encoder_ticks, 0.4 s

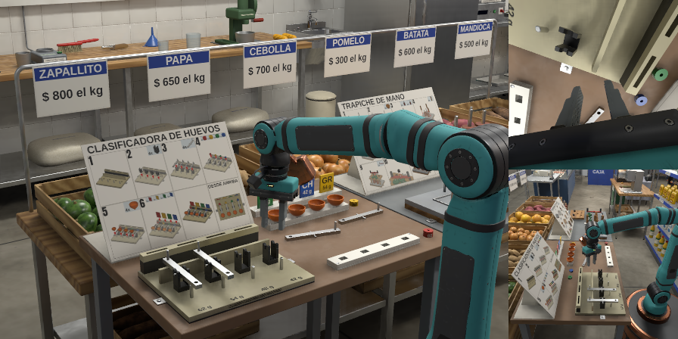R joints -14 -7 109 1 77 62, 565 129 87, 0 1 -100, 75 67 0, 34. Camera -842 872 767, 85 -42 -32, -44 -90 0
1887,1969,3292,2055,2930,2757,34

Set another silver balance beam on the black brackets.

2025,1990,3294,2048,2906,3030,34
